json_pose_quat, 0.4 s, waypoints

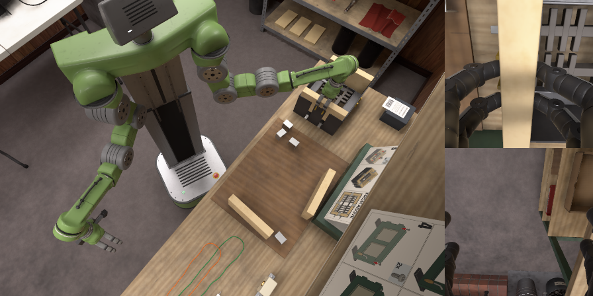R 375 -460 157, 0 0 -100, 89 46 0, 126, tips 18 -74 147, 18 74 147, -18 74 147, -18 -74 147. L 293 667 180, 0 -1 -100, -39 92 -1, 25, tips 18 19 146, 18 -22 146, -18 -22 146, -18 19 146. Base. Camera 720 -63 1305, -36 16 -92, 46 89 -3
{"right": {"position": [0.375, -0.460, 0.157], "rotation": [0.002, 0.517, 0.856, -0.001], "gripper": 0.126, "thumb": [0.018, -0.074, 0.147], "index": [0.018, 0.074, 0.147], "middle": [-0.018, 0.074, 0.147], "ring": [-0.018, -0.074, 0.147]}, "left": {"position": [0.293, 0.667, 0.180], "rotation": [0.001, 0.201, -0.980, 0.003], "gripper": 0.025, "thumb": [0.018, 0.019, 0.146], "index": [0.018, -0.022, 0.146], "middle": [-0.018, -0.022, 0.146], "ring": [-0.018, 0.019, 0.146]}, "base": [0.000, 0.000, 0.000]}

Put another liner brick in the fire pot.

{"right": {"position": [0.374, -0.462, 0.157], "rotation": [0.003, 0.517, 0.856, 0.000]}, "left": {"position": [0.292, 0.666, 0.168], "rotation": [-0.001, 0.204, -0.979, -0.002], "gripper": 0.010, "thumb": [0.018, -0.014, 0.128], "index": [0.018, 0.025, 0.117], "middle": [-0.018, 0.025, 0.117], "ring": [-0.018, -0.026, 0.117]}, "base": [0.000, -0.001, 0.000]}
